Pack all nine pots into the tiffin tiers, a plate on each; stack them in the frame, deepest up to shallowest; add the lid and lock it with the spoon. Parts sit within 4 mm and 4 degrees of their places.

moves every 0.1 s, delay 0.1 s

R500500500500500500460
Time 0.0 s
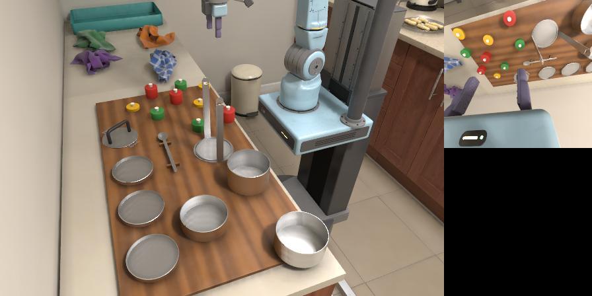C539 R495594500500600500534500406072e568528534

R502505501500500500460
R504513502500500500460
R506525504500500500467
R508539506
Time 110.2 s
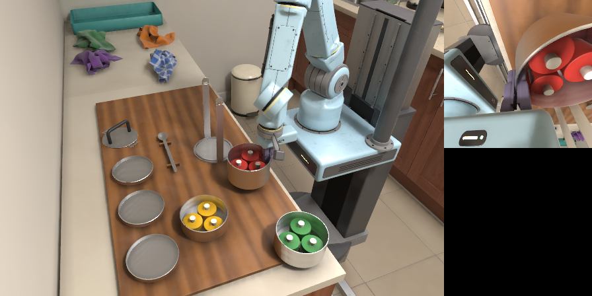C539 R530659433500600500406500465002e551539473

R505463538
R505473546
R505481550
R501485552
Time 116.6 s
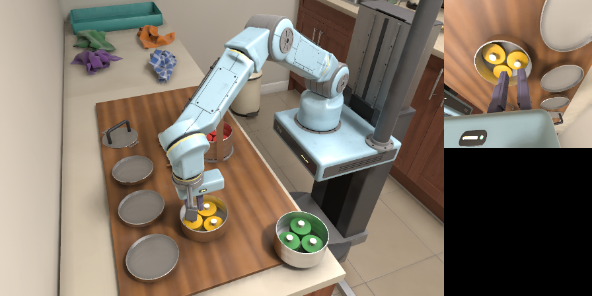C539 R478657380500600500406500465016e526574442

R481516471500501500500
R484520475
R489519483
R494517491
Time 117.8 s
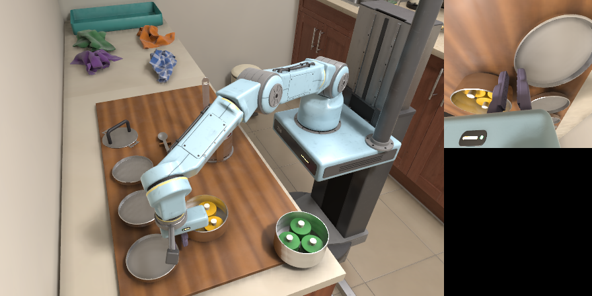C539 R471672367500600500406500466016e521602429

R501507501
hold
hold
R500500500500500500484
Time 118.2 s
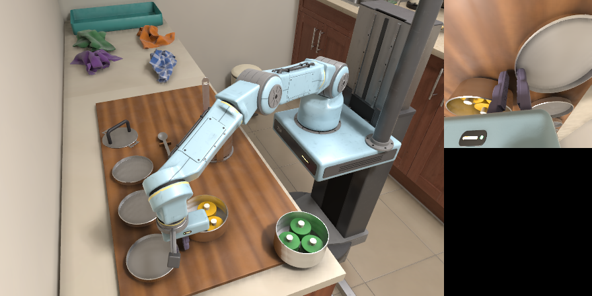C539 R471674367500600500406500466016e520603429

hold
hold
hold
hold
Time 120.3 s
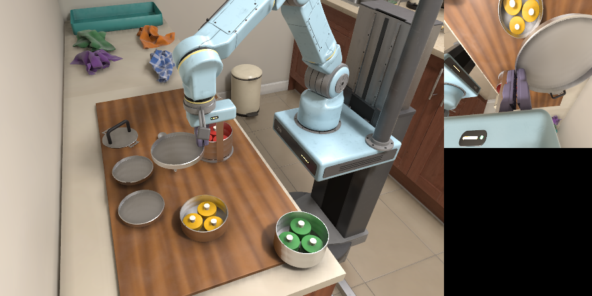C539 R487622406500600500406500466003e540547464

R520482549
R520482549
R521482549
R521483548
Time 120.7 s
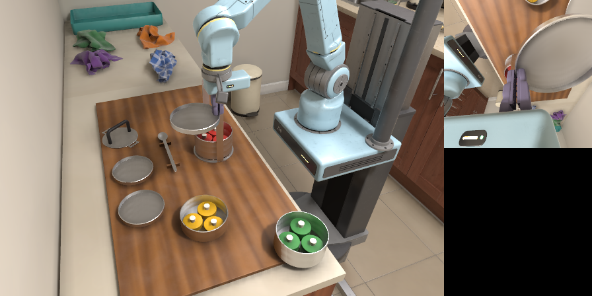C539 R496615428500600500406500466003e553536480

R520483548
R520482549
R521484550
R521487549
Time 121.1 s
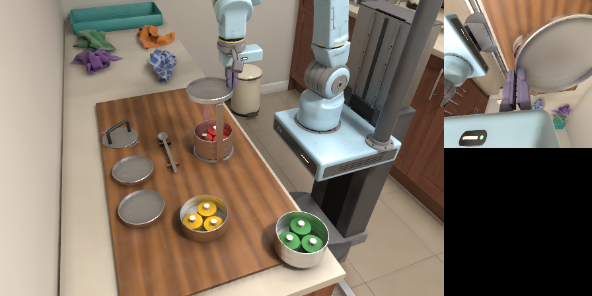C539 R505607449500600500406500466003e569530493

R519494547500500499500
R517502541
R511516528
R506529516
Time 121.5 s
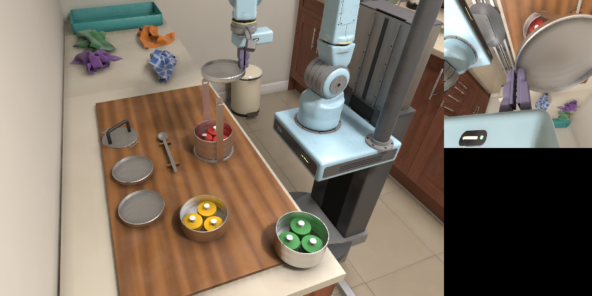C539 R513605469500600500406500466003e584528502

R501543506
R500551501
R500554500
R500554500
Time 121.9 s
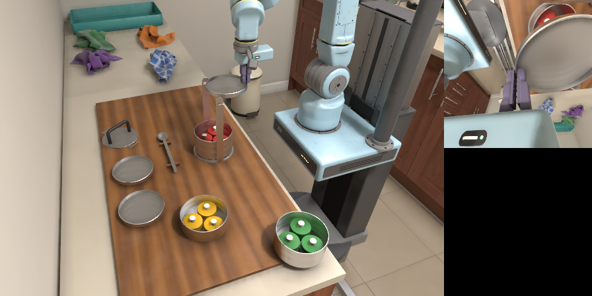C539 R515622474501600500406501466003e579528500

R500551500
R500547500
R500535500
R500522500
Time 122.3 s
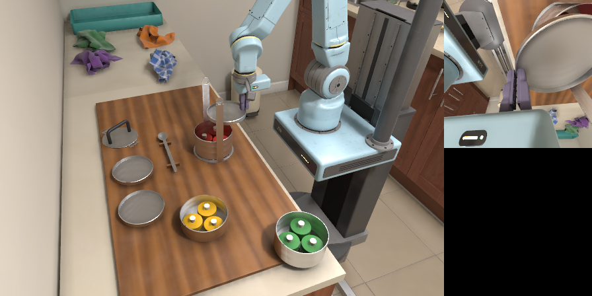C539 R515645474501600500406501466003e563531494

R500510500
hold
hold
hold
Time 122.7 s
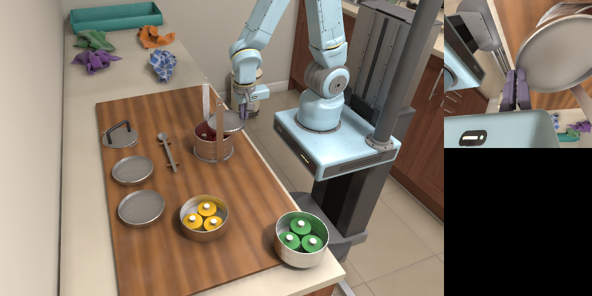C539 R515651474501600500406501466003e558533491

R494501498500500501500
R488502495
R483503494500500501500
R482502494
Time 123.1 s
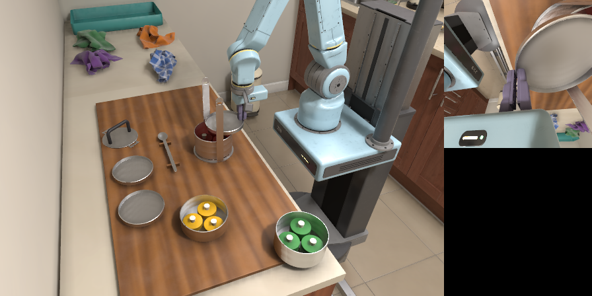C539 R512651473500600500406500466003e556533490

R484502494500500501500
R487503495
R491504497
R495505499
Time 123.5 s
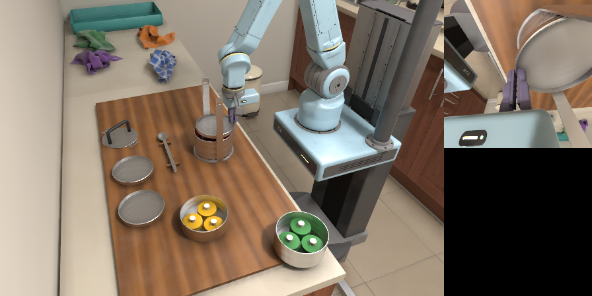C539 R506653470499600500406499466003e551535488

R498505499
R500506500
hold
R500501500
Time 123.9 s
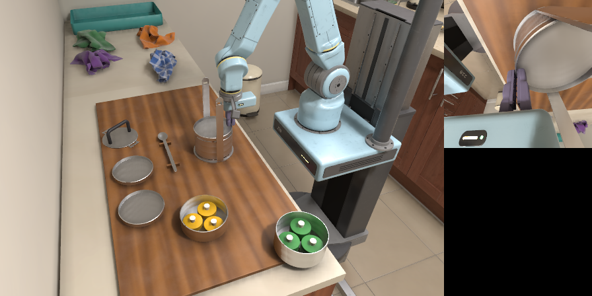C539 R504655470499600500406499466003e548536487

hold
hold
R500500500500500500510
R500500500500500500507
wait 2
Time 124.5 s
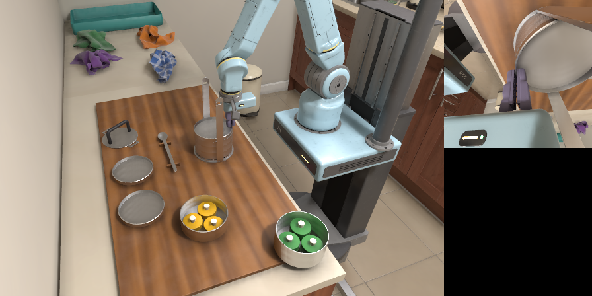C539 R504655470499600500406499466003e548537487

hold
hold
hold
hold
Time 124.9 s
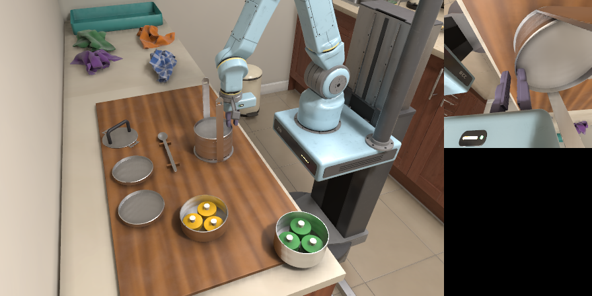C539 R504655470499600500406499466013e548537487

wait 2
R499492500
R499485499
R505486495
R512491489500500500503
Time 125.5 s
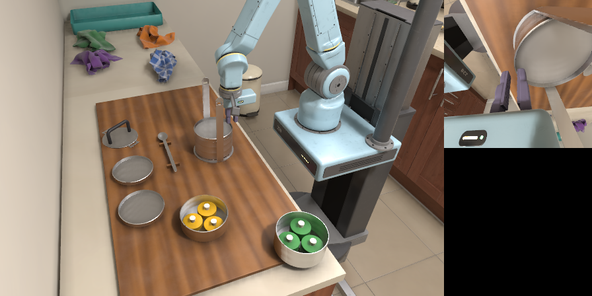C539 R504651469499600500406499466013e550535488

R518496479500500500503
R523500470
R525503461
R525504456
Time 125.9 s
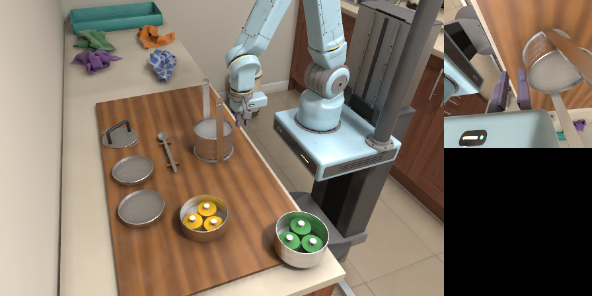C539 R513650459499600500406499466016e555534486

R525504453
R524504452e502505480
R524504452
R524504452
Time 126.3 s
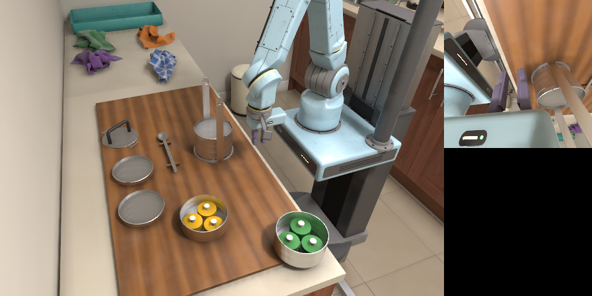C539 R524652438499600500406499466016e558535477

R524504452
R524504451
R523504452
R524504452
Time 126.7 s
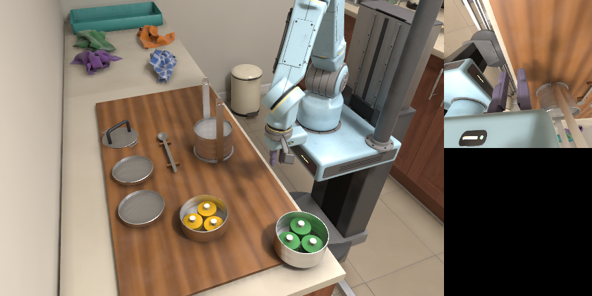C539 R535654418499600500406499466016e560539465

R524504452
R524504452
R524504451499501499500
R524504452
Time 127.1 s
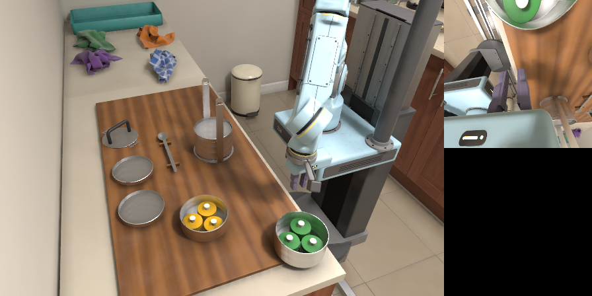C539 R546655397499600500406499466016e563544452

R522503455500500500500e506517473
R520503460
R514502470
R509502481
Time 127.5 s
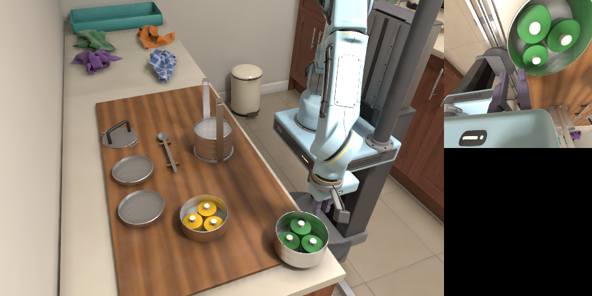C539 R555657378500600500406500467016e567552440

R504501492
hold
R500499500
hold
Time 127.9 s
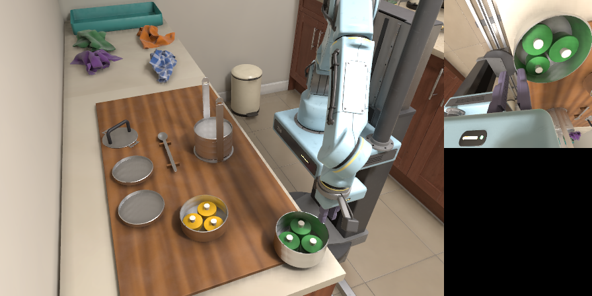C539 R557657375499600500406499466016e568554437

R500501500
R500509500
R501518500
R502525500
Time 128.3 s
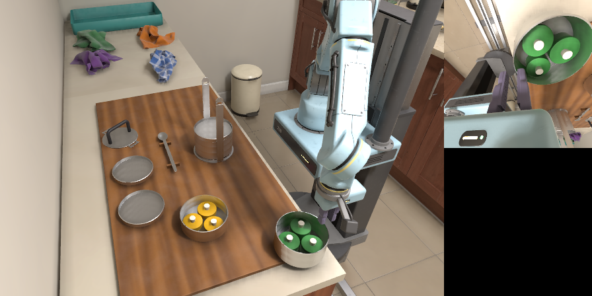C539 R557659375499600500406499467016e568554437

R502526501
R502521501
R501514500
R501507500
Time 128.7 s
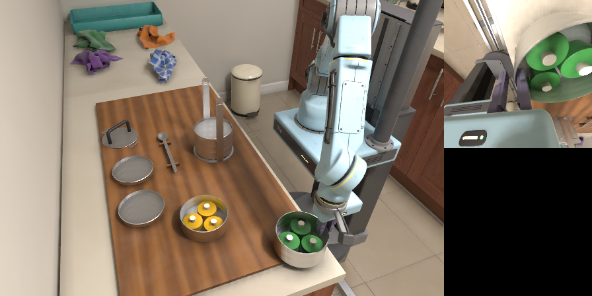C539 R558669375499600500406500467016e568559432

R500503500
hold
R500500500500500500484
hold
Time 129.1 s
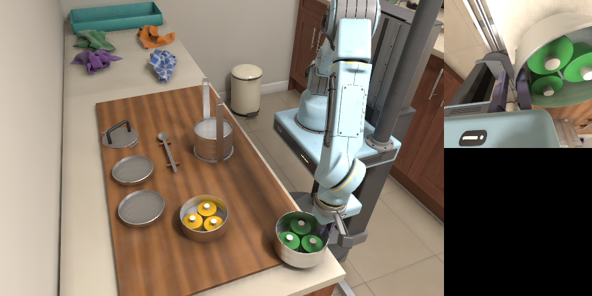C539 R558671375499600500406499466016e567560431

hold
hold
hold
hold
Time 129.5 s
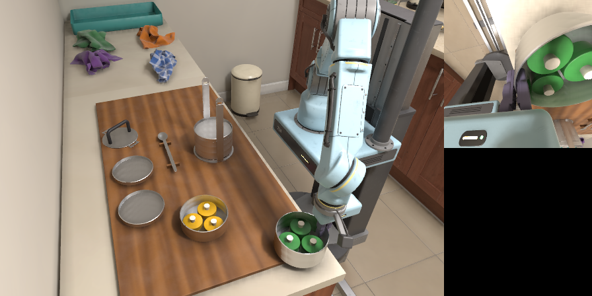C539 R558671375500600500406500467003e567560431

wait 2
R500490500
R499480502
R496470512
R493466524
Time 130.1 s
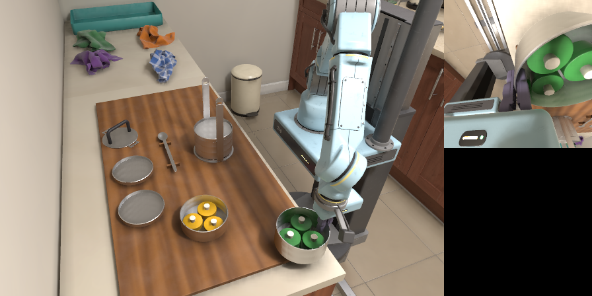C539 R558665376500600500406500466003e568558433

R489470537
R487477546e496473539
R486484551
R485488552
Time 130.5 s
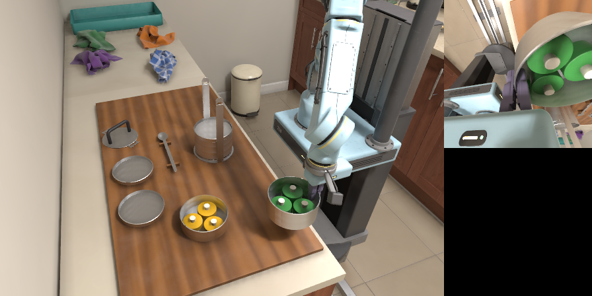C539 R553654393500600500406500466003e567547447

R485491553
R485491553
R485491553
R485491553
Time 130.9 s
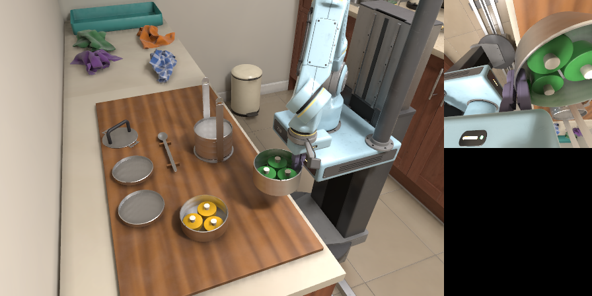C539 R546650416500600500406500466003e566538463

R485491553
R485491552
R485491553
R485492553
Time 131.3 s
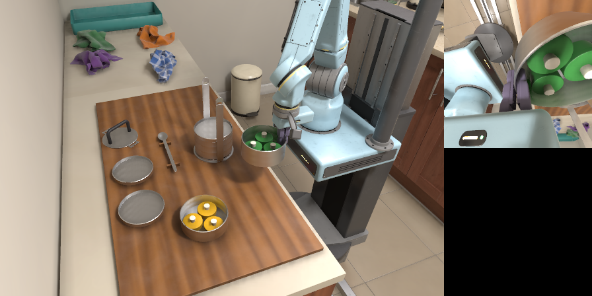C539 R538646441500600500406500466003e569532483

R484492552
R483491552
R481490550
R479490548
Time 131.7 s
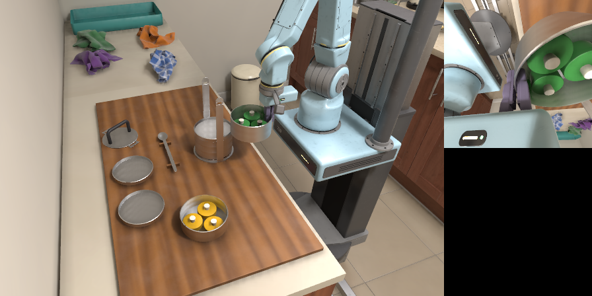C539 R532643461500600500406500466003e573530492

R476491538500500501500
R475493525
R473497509
R474501497
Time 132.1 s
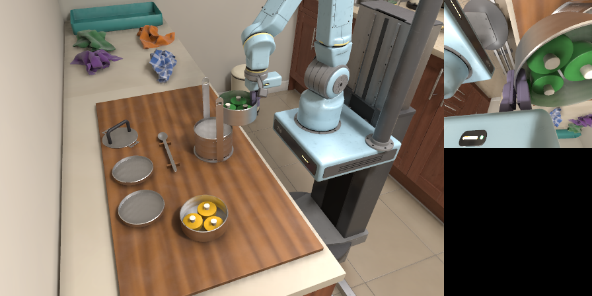C539 R522640475500600500406500466003e574529497

R481507494
R490510496
R497507499
hold
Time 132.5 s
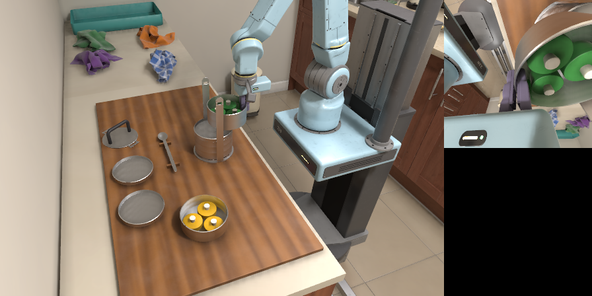C539 R515644474500600500406500466003e566531492

hold
hold
R494500498
R488501496
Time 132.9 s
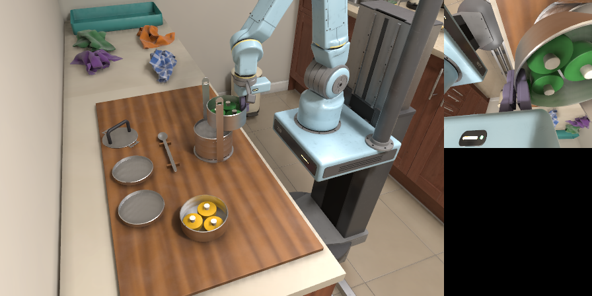C539 R515644474500600500406500466003e565531492

R483502494
R482502493499500502500
R483502494
R486501496
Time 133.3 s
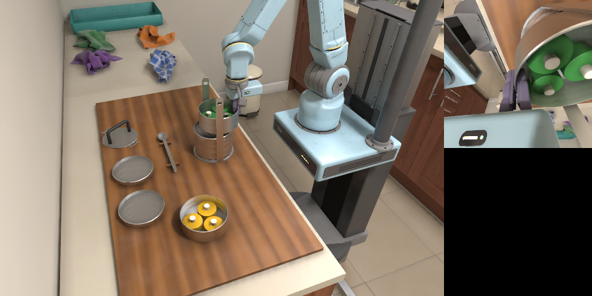C539 R508646471499600500406499466003e560533489

R491502497
R495504498
R498505499
R499505500
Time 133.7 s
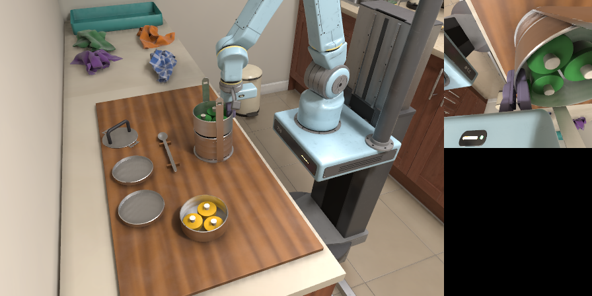C539 R504648470499600500406499466003e555534487

hold
hold
hold
R500500500500500500510
R500500500500500500507
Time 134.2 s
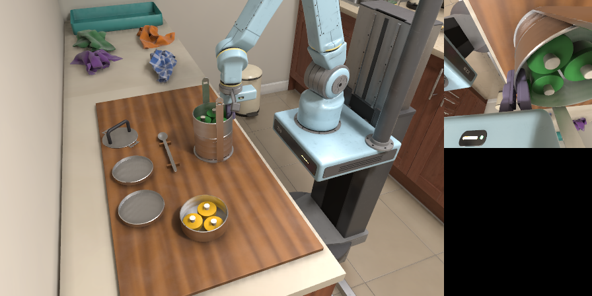C539 R504649470499600500406499466003e554535486

hold
hold
hold
hold
R500492500
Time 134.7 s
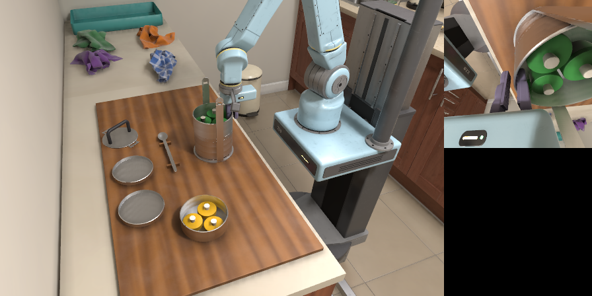C539 R504649470499600500406499466013e554535486

R499483500
R499475500
R499470499
R497464497
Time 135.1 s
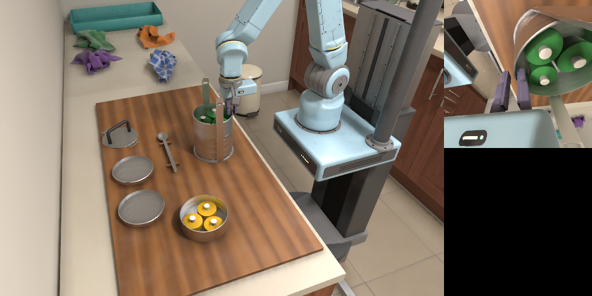C539 R504642470499600500406499466013e559533489

R493461496500500500503
R484467491500500500503
R474476484
R464491477
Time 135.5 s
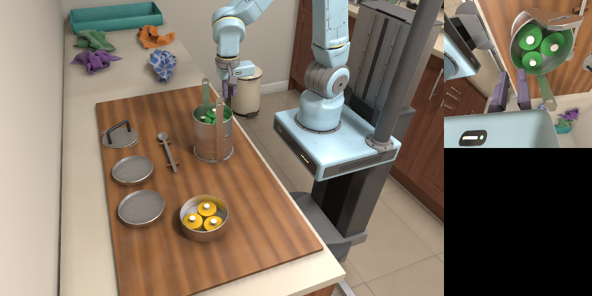C539 R500627468499600500406499466016e565531492

R459503473
R459510468
R462512464500500500500
R465513461
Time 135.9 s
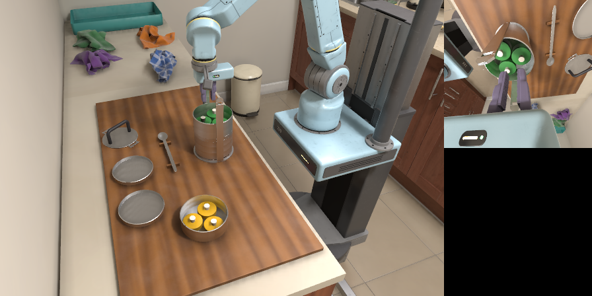C539 R484626456499600500406499466016e552536483

R468514458
R472513455
R475513453e472526474
R477515453
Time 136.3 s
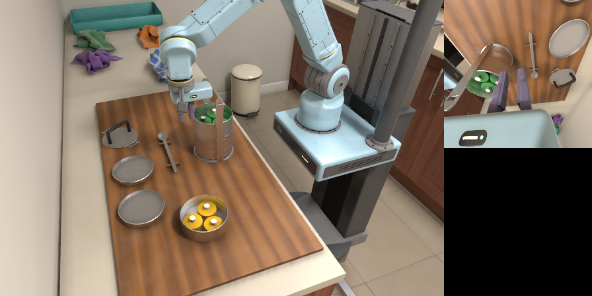C539 R471631438499600500406500466016e538546471

R479517454500500500500
R481523455
R483530459
R486538467
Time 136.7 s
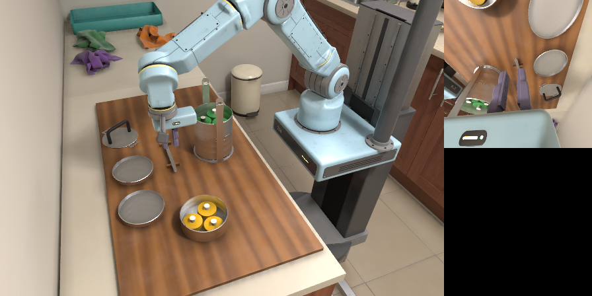C539 R462639417500600501406500466016e527560458

R489544474
R492547483
R495545491
R498534496
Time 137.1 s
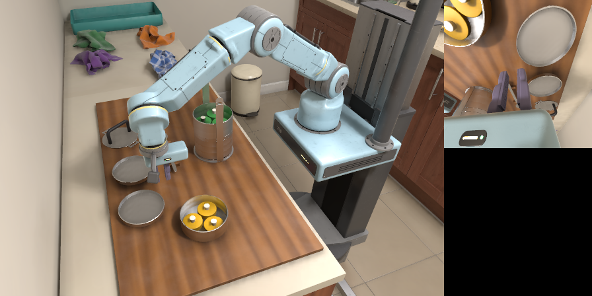C539 R457657406500600501406500466016e520575448

R499522499500499500500
R500509500
hold
hold
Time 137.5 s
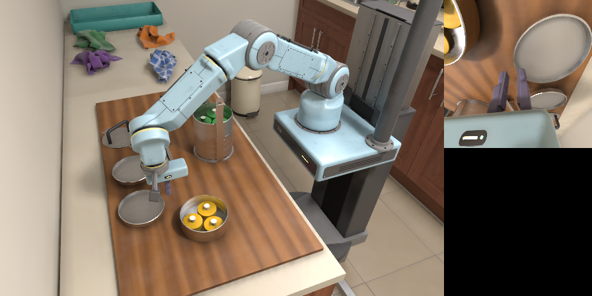C539 R456668405500600501406500466016e517580446

hold
R501508501
R502515501
R502516501
R502512501
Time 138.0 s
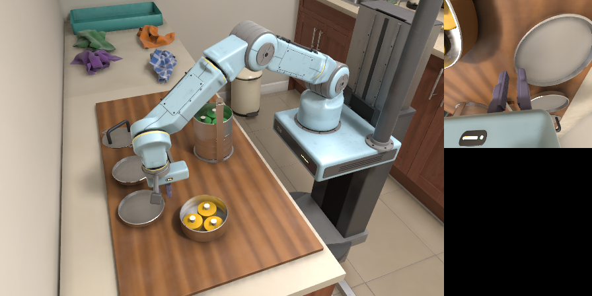C539 R457671405500600500406500466016e517581446

R501507501
hold
hold
R500500500500500500484
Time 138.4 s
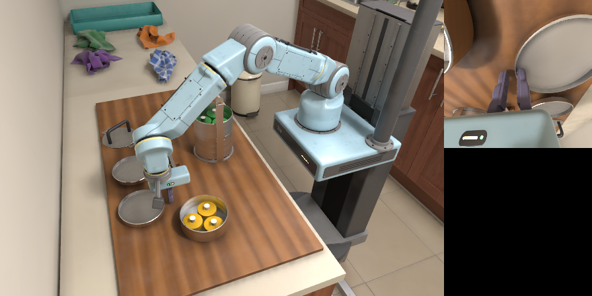C539 R457674405500600500406500466016e516582445

hold
hold
hold
hold
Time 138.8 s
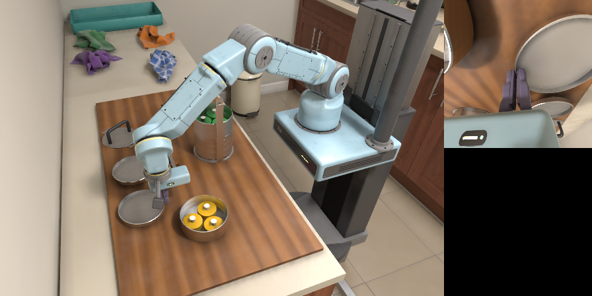C539 R457674405500600500406500466003e516583445

hold
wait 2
R500491500
R500479500
R501464500
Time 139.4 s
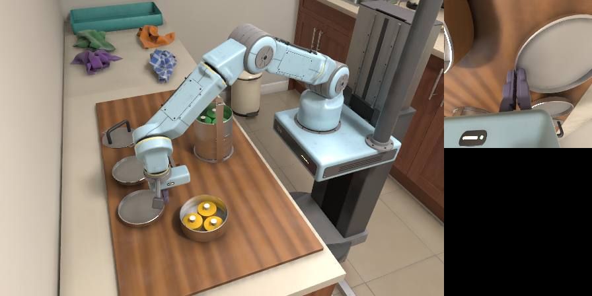C539 R457673405500600501406500466003e516582445

R501453501
R503448504
R505447506
R508447508e514472515
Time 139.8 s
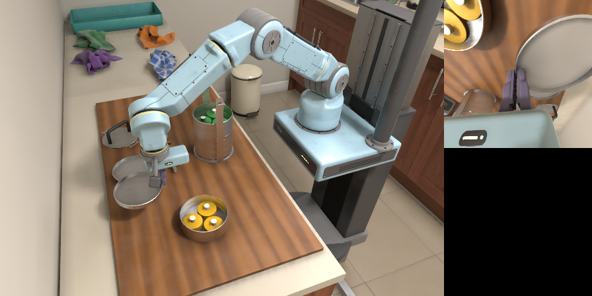C539 R458654406500600500406500466003e521573449

R510448511
R514451517
R518455521
R523461527
